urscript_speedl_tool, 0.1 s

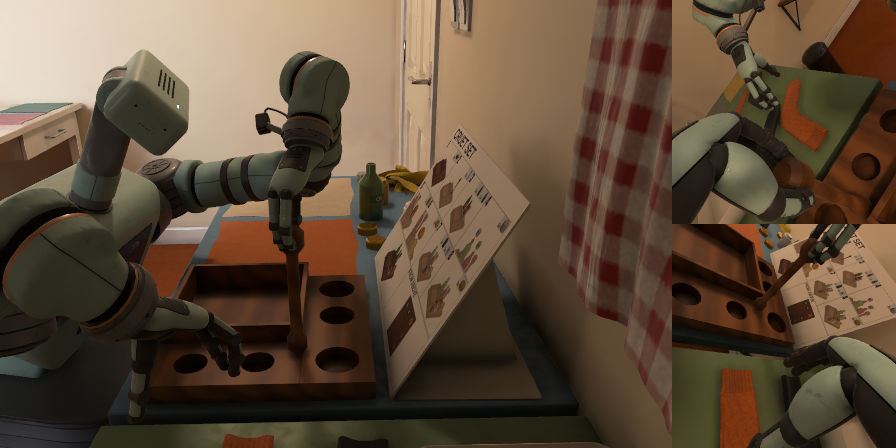R -152 342 451, 0 100 -1, 69 0 72, 81, tips 13 -10 103, 18 89 104, 3 90 105. L -66 285 675, 0 100 0, 24 0 97, 27, tips 14 -18 104, 17 -58 105, 4 -57 105. Base. Camera 482, -1 37 93, 100 2 0

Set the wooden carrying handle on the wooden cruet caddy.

speedl(in_tool([0.000, 0.000, 0.000, 0.00, 0.00, 0.00]), a=5) # right
rq_move(0) # right
set_thumb([0.000, 0.000, 0.000]) # right
set_index([0.000, 0.000, 0.000]) # right
set_middle([0.000, 0.000, 0.000]) # right
speedl(in_tool([0.000, 0.000, 0.000, 0.01, -0.01, 0.62]), a=5) # left
rq_move(217) # left
set_thumb([0.000, 0.000, 0.000]) # left
set_index([0.000, 0.000, 0.000]) # left
set_middle([0.000, 0.000, 0.000]) # left
set_base([0.000, 0.000, 0.00])
